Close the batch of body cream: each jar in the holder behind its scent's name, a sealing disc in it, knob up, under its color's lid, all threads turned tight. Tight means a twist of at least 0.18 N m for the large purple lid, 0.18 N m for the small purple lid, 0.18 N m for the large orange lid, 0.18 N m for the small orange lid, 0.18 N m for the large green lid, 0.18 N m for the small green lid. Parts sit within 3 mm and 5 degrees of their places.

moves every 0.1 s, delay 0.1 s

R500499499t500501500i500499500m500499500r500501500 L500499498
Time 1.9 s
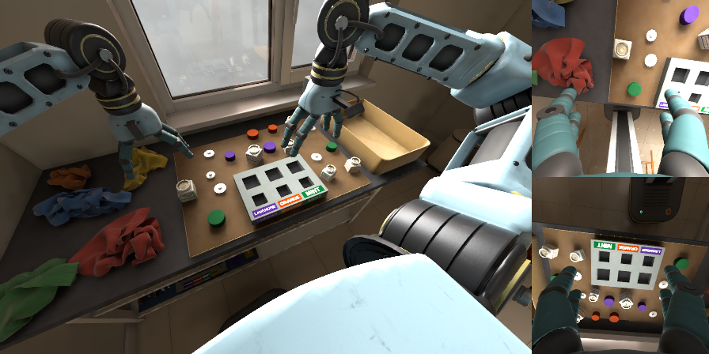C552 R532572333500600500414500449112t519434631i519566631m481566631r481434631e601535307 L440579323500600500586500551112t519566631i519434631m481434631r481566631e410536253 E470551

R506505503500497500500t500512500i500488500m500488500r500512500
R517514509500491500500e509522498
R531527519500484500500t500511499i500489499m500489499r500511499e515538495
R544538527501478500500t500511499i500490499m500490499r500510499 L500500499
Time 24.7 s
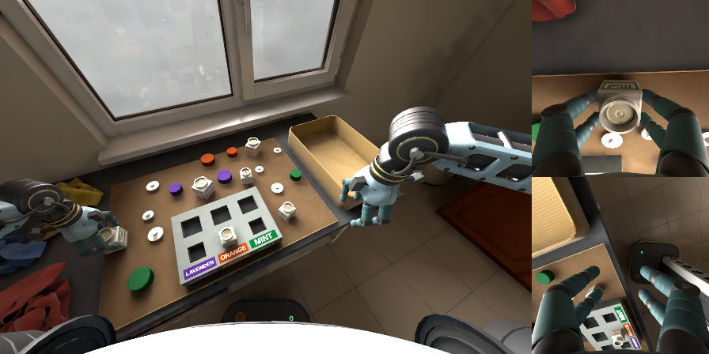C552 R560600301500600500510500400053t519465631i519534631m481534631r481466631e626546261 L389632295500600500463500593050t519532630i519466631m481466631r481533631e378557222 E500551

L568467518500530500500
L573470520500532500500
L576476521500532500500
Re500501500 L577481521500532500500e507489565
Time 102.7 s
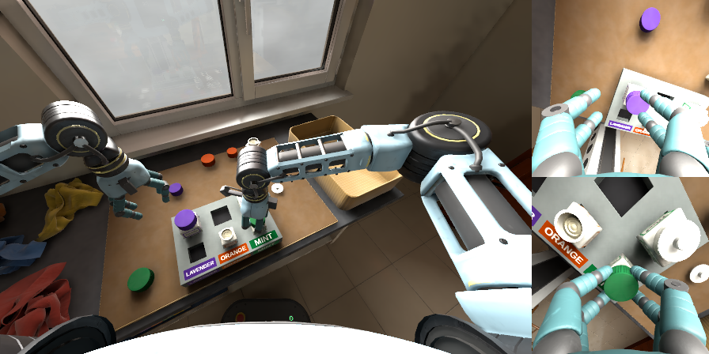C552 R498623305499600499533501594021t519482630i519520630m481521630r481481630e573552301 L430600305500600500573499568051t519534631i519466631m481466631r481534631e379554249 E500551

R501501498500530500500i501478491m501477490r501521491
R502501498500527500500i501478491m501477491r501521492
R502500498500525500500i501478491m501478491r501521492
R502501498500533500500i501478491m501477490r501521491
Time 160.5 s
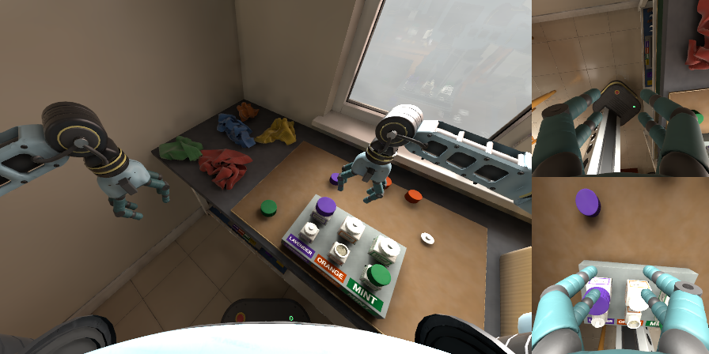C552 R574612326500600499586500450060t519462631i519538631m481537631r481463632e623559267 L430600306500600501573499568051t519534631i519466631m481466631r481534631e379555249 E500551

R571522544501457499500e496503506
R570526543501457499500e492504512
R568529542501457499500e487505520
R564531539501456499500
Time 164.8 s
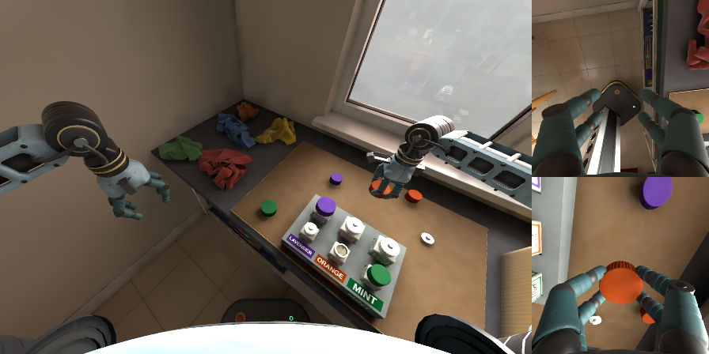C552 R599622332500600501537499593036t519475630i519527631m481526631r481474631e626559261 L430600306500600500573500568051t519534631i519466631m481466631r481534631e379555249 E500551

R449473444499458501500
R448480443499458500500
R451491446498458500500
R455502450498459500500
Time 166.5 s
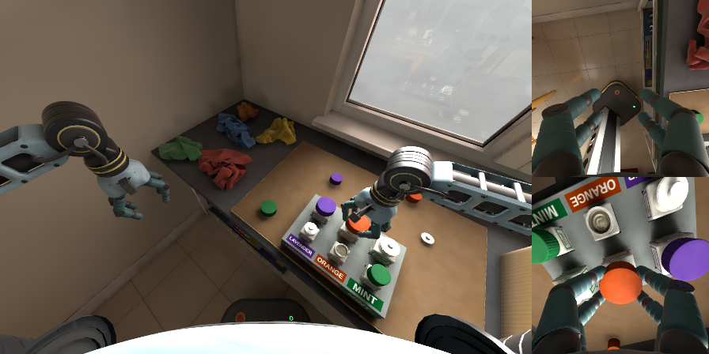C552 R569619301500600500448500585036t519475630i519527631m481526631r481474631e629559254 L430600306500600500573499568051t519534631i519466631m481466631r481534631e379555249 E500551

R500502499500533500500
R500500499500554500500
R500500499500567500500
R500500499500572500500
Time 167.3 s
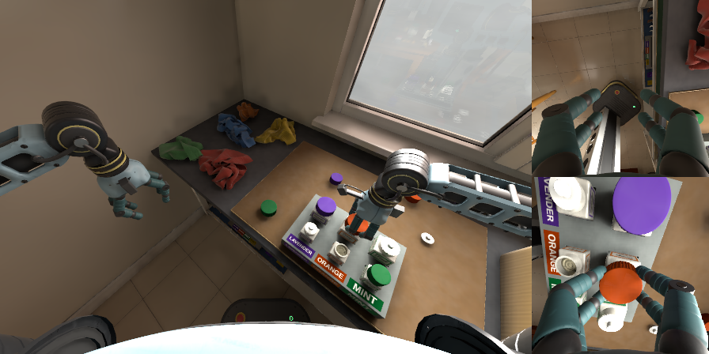C552 R569621301500600500554500584036t519475630i519527631m481526631r481474631e629560254 L430600306500600500573499568051t519534631i519466631m481466631r481534631e379555249 E500551

R500501499500575500500
R500501499500575500500
R501501499500575500500
R501501499500575500500
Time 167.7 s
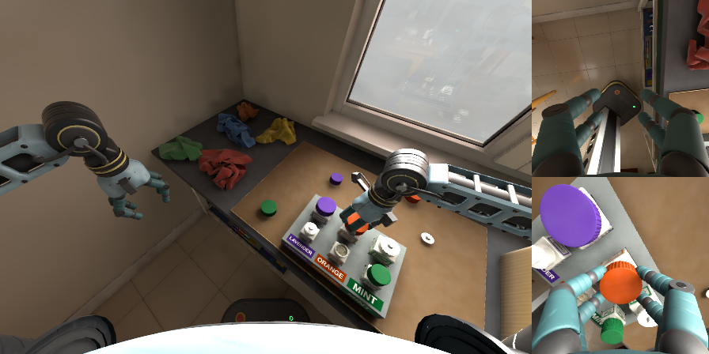C552 R569621301500600500598500521036t519475630i519527631m481526631r481474631e629560254 L430600306500600500573499568051t519534631i519466631m481466631r481534631e379555249 E500551

R501501499500575500500
R500501499500575500500t499520493i501465485m501466485r501535484
R500501499500576500500
R500501499500576500500i501465485m501466485r501535484
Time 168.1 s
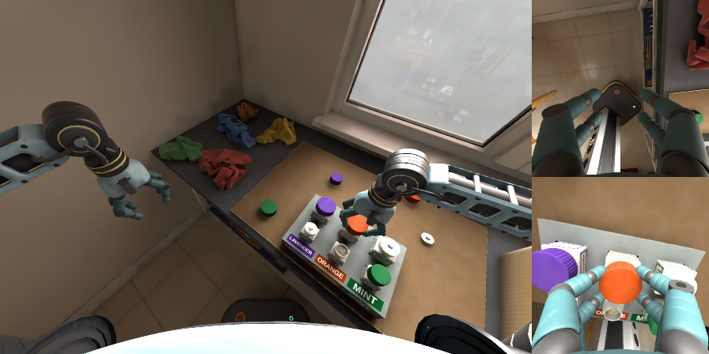C552 R569621301500600500583500445036t519475630i519527631m481526631r481474631e629561254 L430600306500600500573499568051t519534631i519466631m481466631r481534631e379555249 E500551

R500501498500575500500i501465485m501466485r501535484
R500501498500575500500i501465485m501466485r501535484
R500501498500575500500i501465485m501466485r501535484
R500501498500575500500i501465485m501466485r501535484
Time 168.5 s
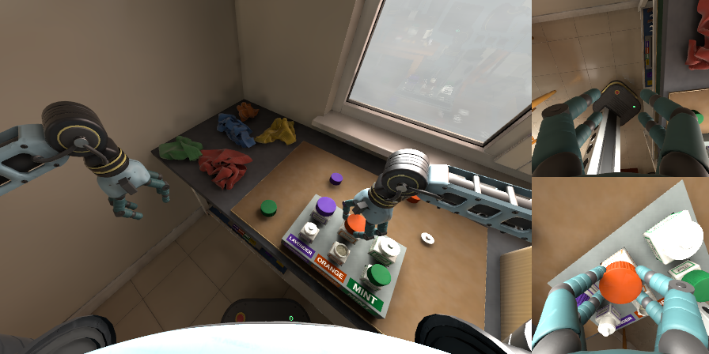C552 R569621301500600500528500404036t519475630i519527631m481526631r481474631e629562253 L430600306500600500573499568051t519534631i519466631m481466631r481534631e379555249 E500551

R500501498500575500500i501465485m501466485r501535485
R500501499500575500500i501465485m501466485r501535485
R500501499500575500500i501465485m501466485r501535484
R500501499500575500500i501465485m501466485r501535484
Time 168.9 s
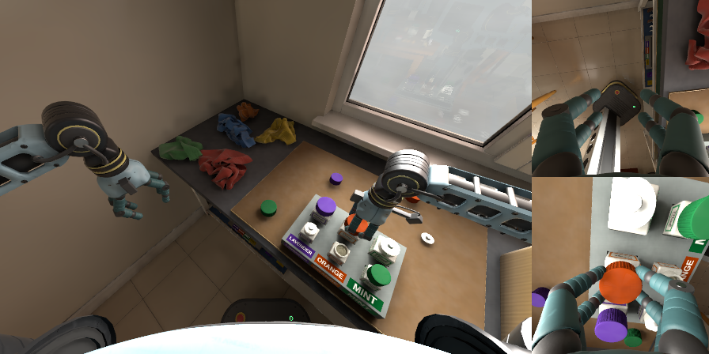C552 R569621301500600500443500418036t519475630i519527631m481526631r481474631e629562253 L430600306500600500573499568051t519534631i519466631m481466631r481534631e379555249 E500551

R500501499500575500500i501465484m501466485r501535484
R500501499500575500500i501465484m501466485r501535484
R500501499500575501500i501465485m501466485r501535484
R500501499500563501500i501466485m501466485r501535484
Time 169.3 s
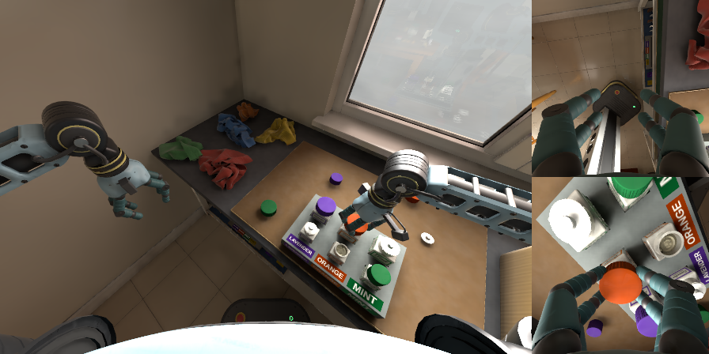C552 R569621301500600500401500484036t519475630i519527631m481526631r481474631e629563253 L430600306500600500573499568051t519534631i519466631m481466631r481534631e379555249 E500551

R500501499500542501500i501466485m502466485r502535484
Ri502466485m502466485r502535484
Ri502466485m502466485r502535484
R500500499500503500500i502465485m502466485r502535484
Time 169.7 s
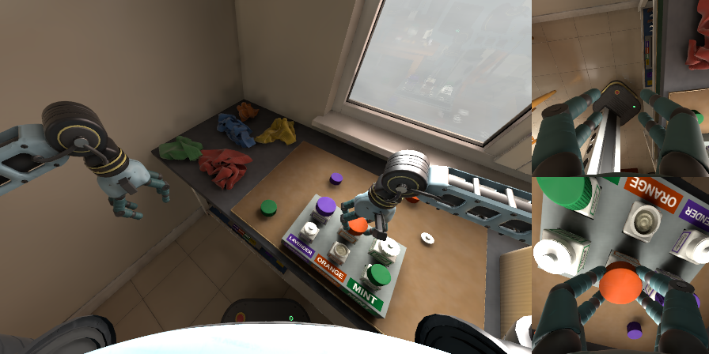C552 R569621301500600500404500529036t519475630i519527631m481526631r481474631e629563253 L430600306500600500573499568051t519534631i519466631m481466631r481534631e379555249 E500551

Ri502465485m502466485r502535484
Ri502465485m502466485r502535484
Ri502465485m502466485r502535484
Rt500511497i501481494m501482494r501519494
R500499499t500499500i500500499m500501500r500501500
R500499499500488500500t500498500i500502500m500502500r500498500
R500499499500468500500t500496500i500504500m500504500r500496500
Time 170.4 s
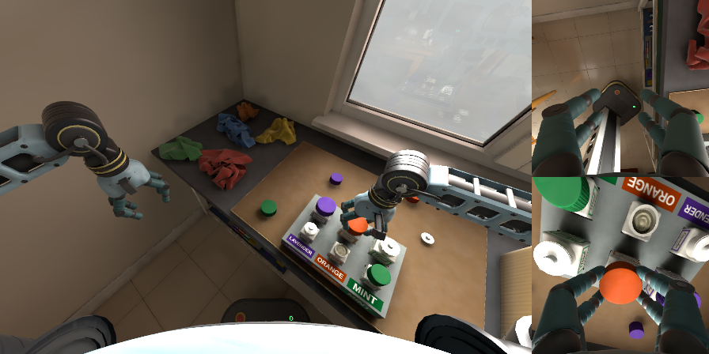C552 R569621301500600500405500530038t519474630i519528631m481528631r481473631e629563253 L430600306500600500573499568051t519534631i519466631m481466631r481534631e379555249 E500551

R499499499500448500500t500494500i500505500m500505500r500494500
R500500499500435500500t499494500i500505500m500505500r500494500
R500500499500430500500i500502500m500504500r500497500
R500500499500428500500t500499501m500501501
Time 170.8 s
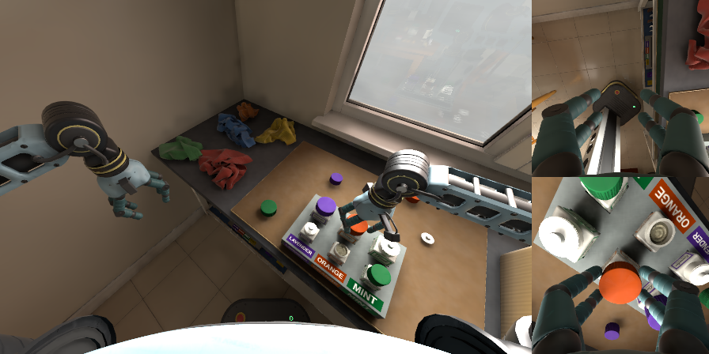C552 R569621301500600500400500498047t519469630i519532631m481532631r481468631e629563253 L430600306500600500573499568051t519534631i519466631m481466631r481534631e379555249 E500551

R500499499501428500500t500500501
R500499499501428500500m500499500
R500499499501428500500
R500500499501427499500
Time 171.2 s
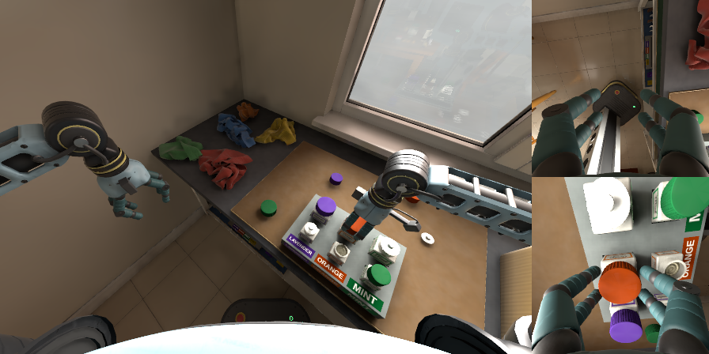C552 R569621301500600500436500423051t519467631i519534631m481534631r481466631e629563253 L430600306500600500573499568051t519534631i519466631m481466631r481534631e379555249 E500551

R500500499500427499500
R500500499500427500500
R500500499500428500500
R500500499500428500500e500495502
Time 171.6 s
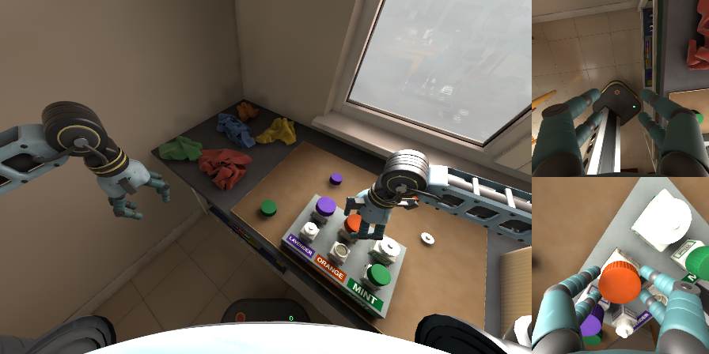C552 R569621301500600500507500400051t519467631i519534631m481533631r481466631e629563253 L430600306500600500573499568051t519534631i519466631m481466631r481534631e379555249 E500551

R500500499501428500500
R500499500501427500500
R500499499500427500500
R501499499500427500500
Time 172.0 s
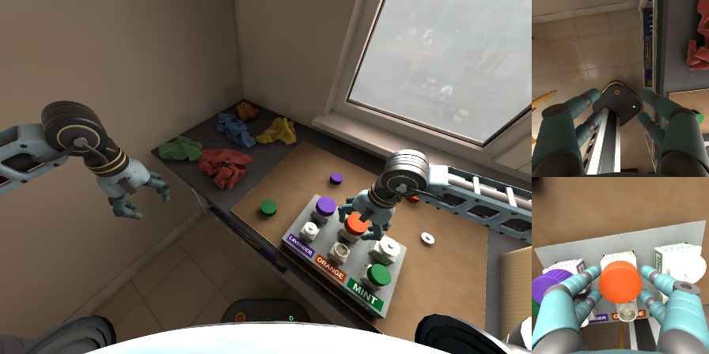C552 R569621301500600500574500433051t519467631i519534631m481533631r481466631e629562253 L430600306500600500573499568051t519534631i519466631m481466631r481534631e379555249 E500551

R501500499500428500500
R500500499500428500500
R500500499500428500500
R500499499500427500500
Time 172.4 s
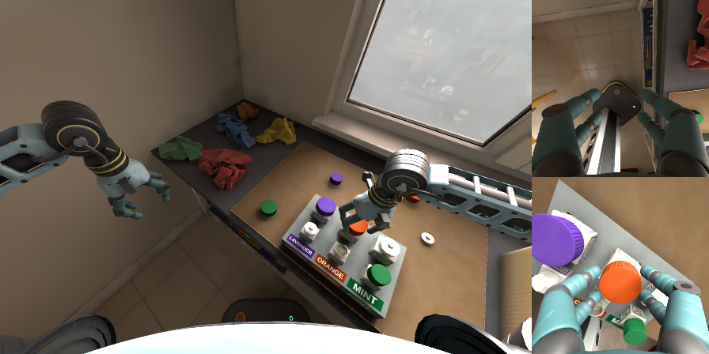C552 R569621301500600500600500504051t518467631i519534631m481533631r481466631e629562253 L430600306500600500573499568051t519534631i519466631m481466631r481534631e379555249 E500551

R500499499500427500500
R500500499501427500500
R500500499501439500500
R500500499500460500500
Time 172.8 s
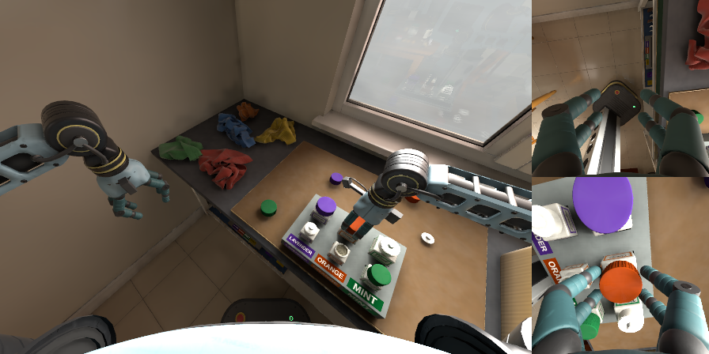C552 R569621301500600500576500565051t519467631i519534631m481533631r481466631e629562253 L430600306500600500573499568051t519534631i519466631m481466631r481534631e379555249 E500551

R500499499500479500500
hold
hold
hold
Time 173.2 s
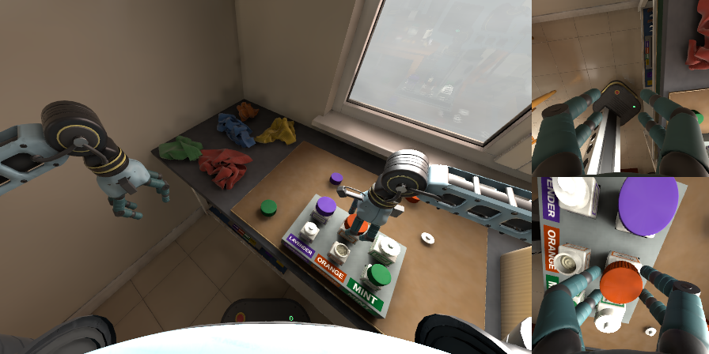C552 R569621301500600500540500592051t519467631i519534631m481533631r481466631e629562253 L430600306500600500573499568051t519534631i519466631m481466631r481534631e379555249 E500551

hold
R501500500500502500500t500505500i500495501m500495500r500505500
R501500500500503500500
R500500499500507500500t500505500i500495500m500495500r500505500
R500500499500512500500t500505500i500495500m500495500r500505500
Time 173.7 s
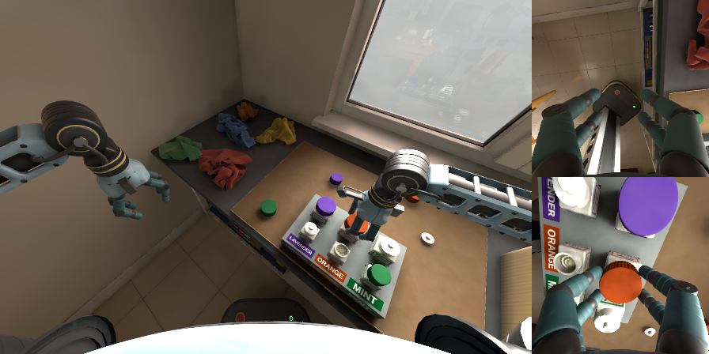C552 R569621301500600500540500592044t519470631i519531631m481530631r481469631e629562253 L430600306500600500573499568051t519534631i519466631m481466631r481534631e379555249 E500551

R500500499500524500500t500501500i500495500m500499500r500505500
R500500499500542500500i500499500r500502500
R500501499500557500500t500510498i500487497m500486497r500513497
R500501499500567500500t500519494i500474491m500472491r500526491
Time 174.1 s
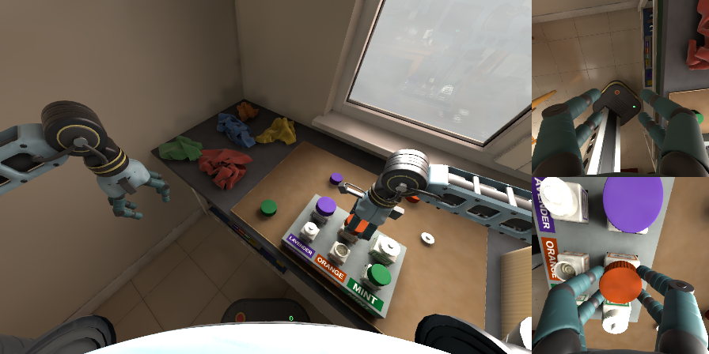C552 R569621301500600500558500581041t519471632i519529631m481529631r481472631e629562253 L430600306500600500573499568051t519534631i519466631m481466631r481534631e379555249 E500551

R500502499500571500500t500525490i500464484m500464484r500535484
R500502499500572500500t500524491r500534485
R500502499500573500500
R500502499500573500500
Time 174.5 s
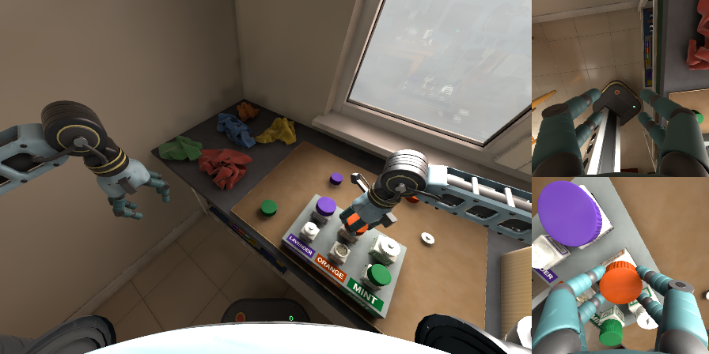C552 R569621301500600500597500522036t519474630i519527631m481527631r481475631e629563253 L430600306500600500573499568051t519534631i519466631m481466631r481534631e379555249 E500551

R501501499500573500500
R501501499500573500500
R501501499500573500500
R501501499500573500500
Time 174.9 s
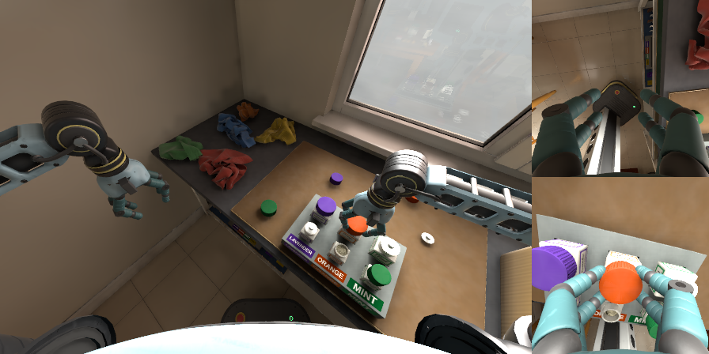C552 R569622301500600500590500457036t519474630i519527631m481527631r481475631e629564253 L430600306500600500573499568051t519534631i519466631m481466631r481534631e379555249 E500551

R500501499500573500500
R500501499500573500500
R500501498500568500500
R500501498500559500500
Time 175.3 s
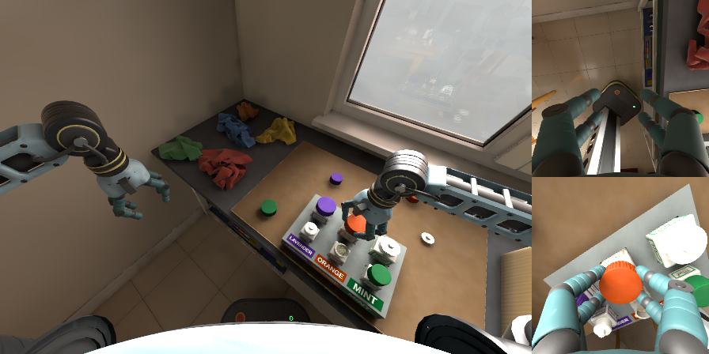C552 R569622301500600500525500403036t519474630i519527631m481527631r481475631e628564253 L430600306500600500573499568051t519534631i519466631m481466631r481534631e379555249 E500551

R500501498500551500500
R500501498500546500500
R500499499500491500500
R500499499500478500500
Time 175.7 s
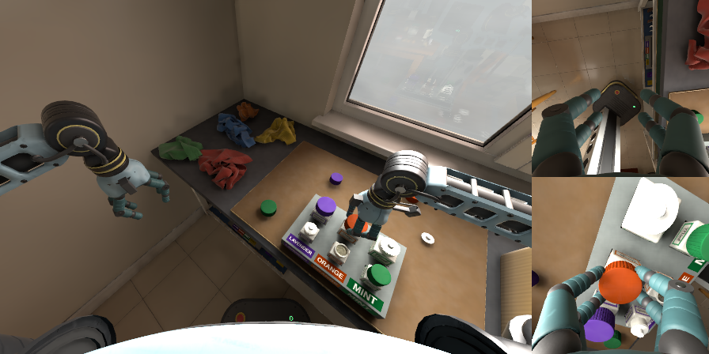C552 R569622301500600500469500405037t519473630i519526631m481526630r481475631e628565253 L430600306500600500573500568051t519534631i519466631m481466631r481534631e379555249 E500551

hold
hold
hold
Rt499514496i500478493m500479493r500521493
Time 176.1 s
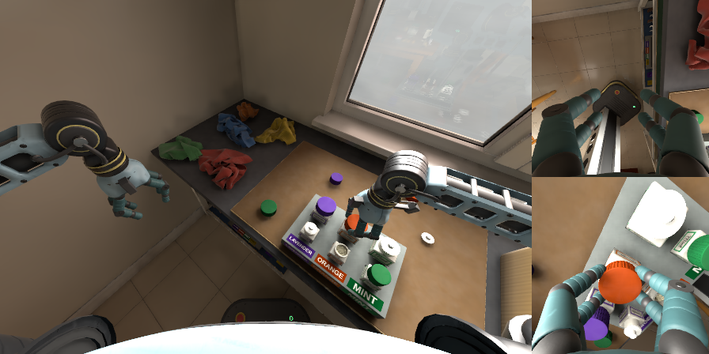C552 R569622301500600500486500401035t521475630i519526631m481526630r481475631e628565253 L430600306500600500573499568051t519534631i519466631m481466631r481534631e379555249 E500551

R500498499t500502499i500496499m500496499r500504499
Rt500498500i500502500m500502500r500498500
R500497499t499496500i500503500m500504500r500497500
R500492499t499494500i500505500m500505500r500495500
R500485499t499494500i500505500m500506500r500494500
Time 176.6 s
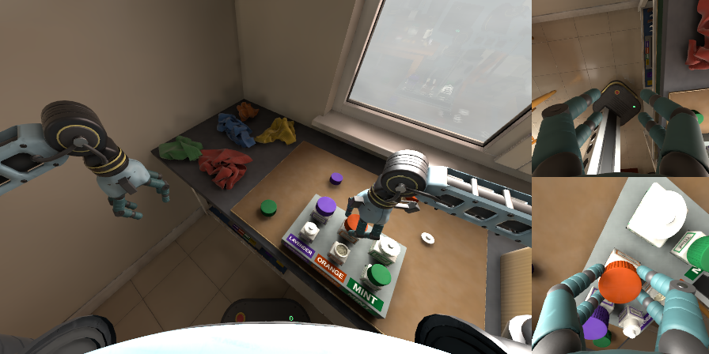C552 R569622301500600500486500401040t522473630i519529631m481528631r481472631e628565253 L430600306500600500573499568051t519534631i519466631m481466631r481534631e379555249 E500551

R500481499t498496501m500504500
R500480499t498498501i500502500r500498500
R500486499
Rt499500500
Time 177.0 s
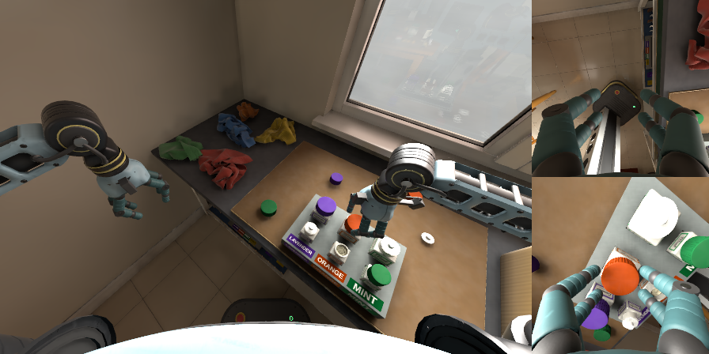C552 R569617301500600500488500401051t520466631i519534631m481534631r481466631e629563253 L430600306500600500573499568051t519534631i519466631m481466631r481534631e379555249 E500551

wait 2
R500499499
hold
R500498501500498500500t500501500i500499500m500499500r500501500
R502493513500486500500t500504500i500494500m500494500r500506500
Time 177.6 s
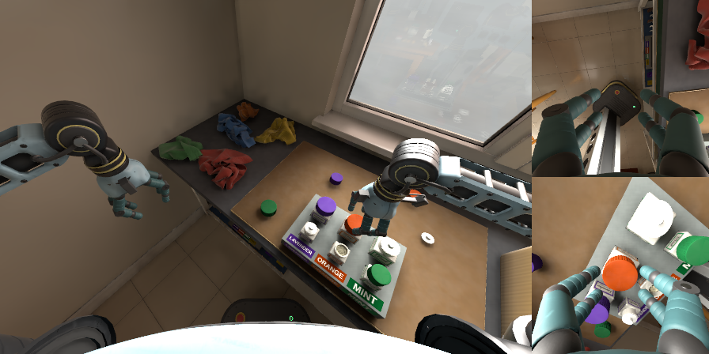C552 R569615301500600500488500401051t519466631i519534631m481534630r481466631e629563253 L430600306500600500573499568051t519534631i519466631m481466631r481534631e379555249 E500551

R503487528500472499500t500501500i500500501m500500501r500501500
R506488550500453499500t500504500i500494500m500494500r500506500
R507493566501439500500t500499500i500501500m500501500r500499500
R508504577501429500500t500499500m500501500e475511545
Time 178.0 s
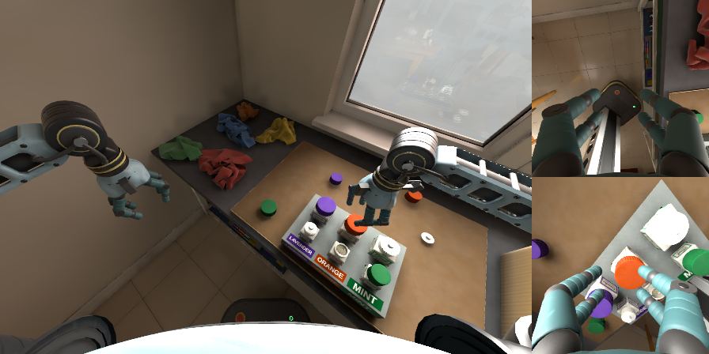C552 R569613306500600500504500400047t519468631i519531631m481531631r481469631e627565258 L430600306500600501573499568051t519534631i519466631m481466631r481534631e379555250 E500551

R508515580501425500500
R508526579501423500500
R508534577501422500500r500499500
R508539570502422500500
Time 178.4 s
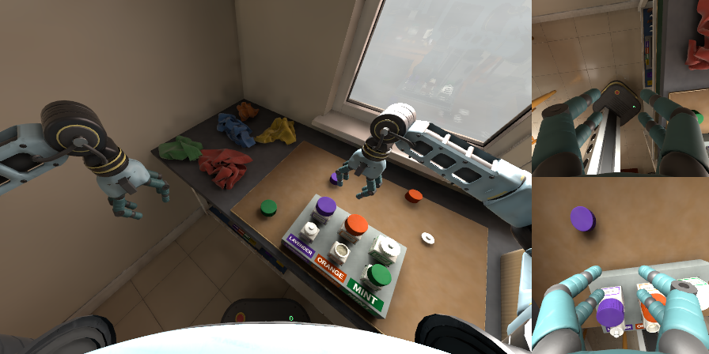C552 R572615332500600499576499435047t519468631i519532631m481532631r481469631e618568272 L430600306500600501573499568051t519534631i519466631m481466631r481534631e379555249 E500551

R508541561502424500500
R506538549503433500500
R505533537503446499500
R503523522503465499500
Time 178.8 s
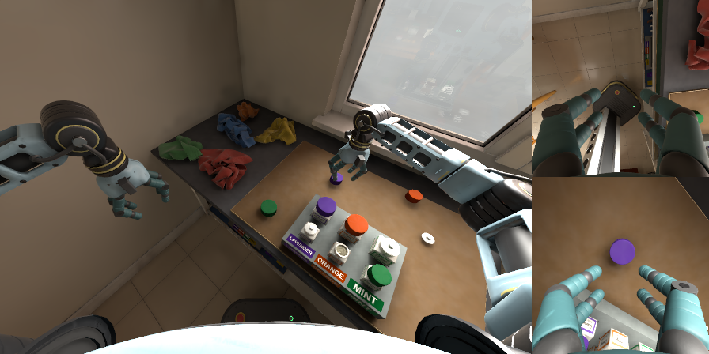C552 R574627352499600498600501509048t519468631i519532631m481532631r481468631e607571283 L430600305500600501573499568051t519534631i519466631m481466631r481534631e379555249 E500551

R502513511
hold
hold
hold
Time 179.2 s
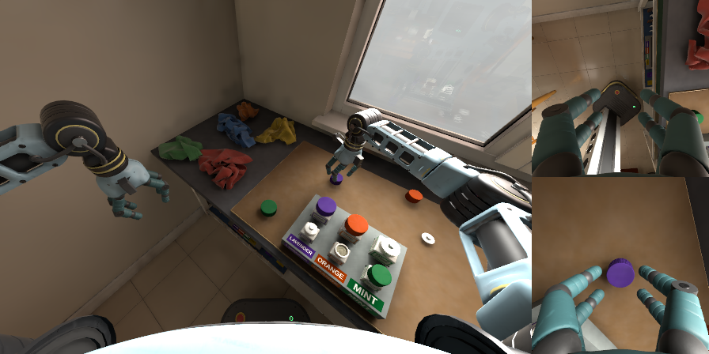C552 R575632357500600500592500539048t519468631i519532631m481532631r481468631e603573286 L430600305500600500573499568051t519534631i519466631m481466631r481534631e379555249 E500551

R501500499
R501501499t500505500i500495500m500495500r500505500
R501506499
R501513499500500501500t500505500i500495500m500495500r500505500
R500518499t500505500i500495500m500495500r500505500
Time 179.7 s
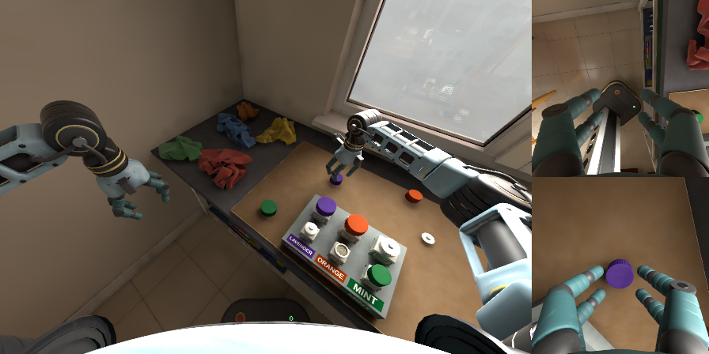C552 R575633358500600500592499539041t519471631i519529631m481529631r481471631e603573286 L430600305500600500573499568051t519534631i519466631m481466631r481534631e379555249 E500551

R500519499t500505500i500495500m500495500r500505500
R500515499500500500500t500505500i500495500m500495500r500505500
R500511499t500505500i500495500m500495500r500505500
R500507499t499500500i500495500m500499500r500505500
